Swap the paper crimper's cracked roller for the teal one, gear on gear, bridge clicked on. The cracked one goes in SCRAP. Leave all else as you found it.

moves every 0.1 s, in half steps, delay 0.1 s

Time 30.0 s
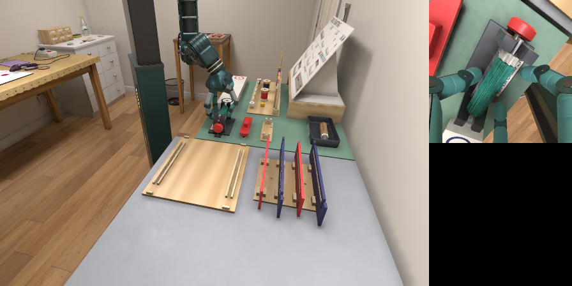C534 R501599452499600497403500523057t500464652i533519653m468518653e471559520

Ri497499500m502499500
hold
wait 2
R500480500t500498500i502501500m498501500
R501460499t500502500i497498500m503498500
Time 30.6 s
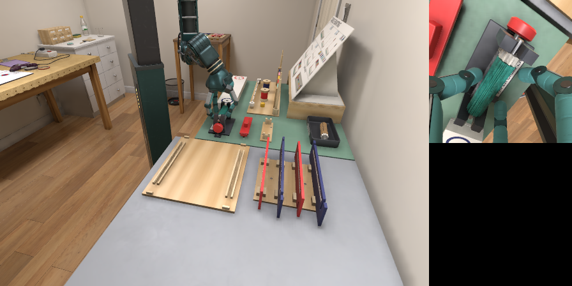C534 R501599452499600497403500523052t500465652i530517653m470517653e471559520

R510444493t500505500i495497500m505497500
R523442489501502499500
R554462476503504500500t500503499i495497498m505497498
R581490463504504499500t500512496i484491493m516491493
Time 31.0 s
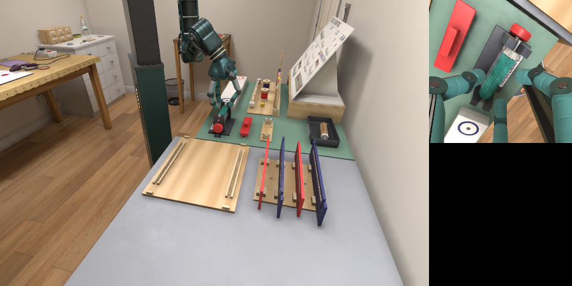C534 R505588450500600497403500524043t500470652i526515653m474515653e473559515

R589506459504502499500t500501500i501500500m499500500
R580512465504502499500
R551520478501502499500
R523526489t500498501
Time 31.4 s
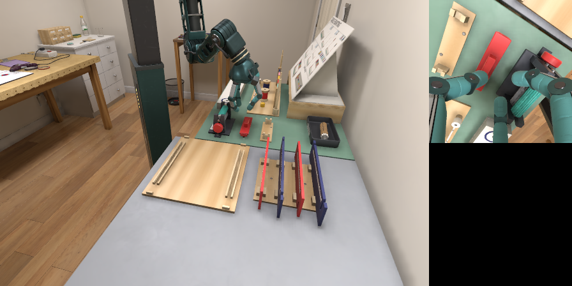C534 R523589442499600500403499526038t500472652i524514652m477514652e480556503

R504518499
hold
hold
hold
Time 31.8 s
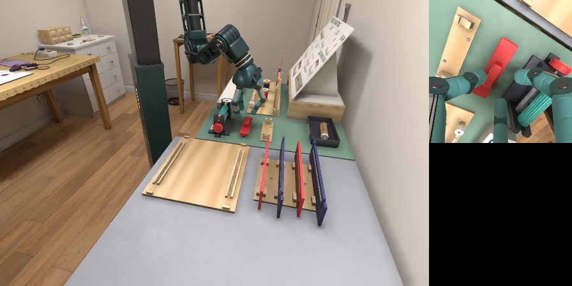C534 R524592442500600500403500526042t500471652i525515652m475515652e481556503

R503514506
R504530516500498500500
R504542521
R504546518t500503500i498499500m502499500
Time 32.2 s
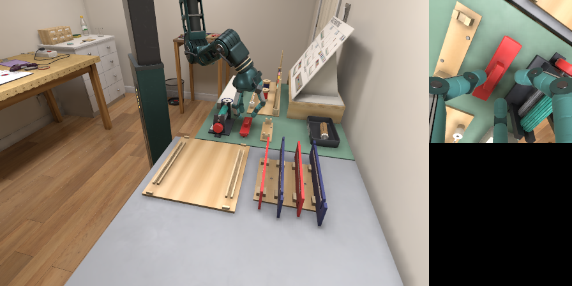C534 R525596443500600500403500525042t500471652i525515652m475515652e480556505

R504540510t500508500i493496500m507496500
R503528503t500512500i490494500m510494500
R500516500t500512500i490494500m510494500
Rt500510500i490494500m510494500
